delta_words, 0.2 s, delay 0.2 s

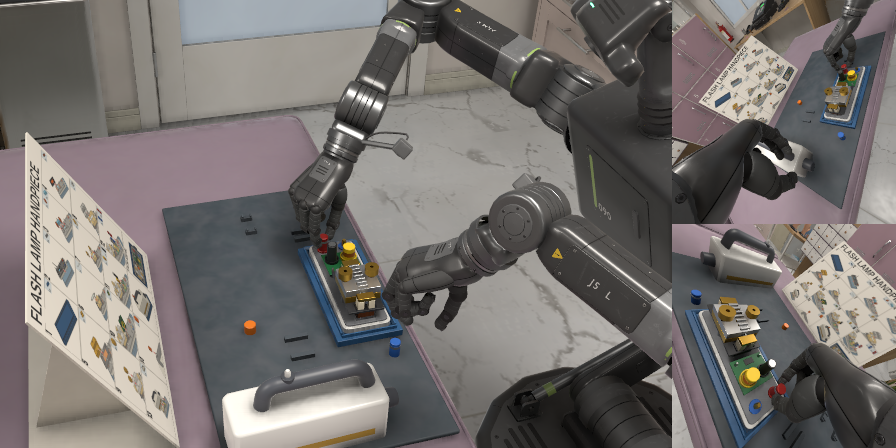R 5 886 1150, 0 100 -2, -66 -2 -75, 7, tips 15 29 124, 16 58 126, 7 45 63, -10 43 56, -22 41 51. L 137 756 825, 0 100 0, 93 0 -36, 25, tips 15 -27 124, 24 -67 125, 6 -67 125, -10 -40 66, -22 -39 59. Camera 950, 2 60 80, 100 -3 0

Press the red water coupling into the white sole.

R right 1 up 19 away 1 tipaway 0 open 10t500491500i499513499m500498503r500499502l500500502 L right 5 down 14 near 12 tipaway 0 close 1t500500500i500500500m500500500r500500500l501500500
